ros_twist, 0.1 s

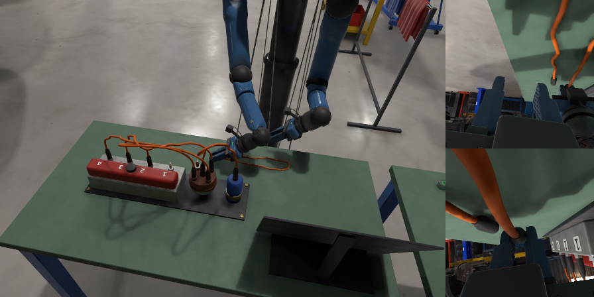R 530 -93 37, 21 -76 -61, 96 27 -1, 17. L 373 108 96, 4 -71 -70, 100 1 5, 37. Base. Camera 1336 244 930, -67 -25 -70, -38 92 3

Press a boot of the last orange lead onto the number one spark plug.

right_twist: {linear: {x: 0.086, y: 0.100, z: 0.127}, angular: {x: 1.04, y: 0.25, z: -0.06}}
right_gripper: {position: 0.000}
left_twist: {linear: {x: 0.079, y: -0.121, z: -0.002}, angular: {x: 0.00, y: 0.00, z: -0.09}}
left_gripper: {position: 0.037}
cmd_vel: {linear: {x: 0.000, y: 0.000}, angular: {z: 0.00}}
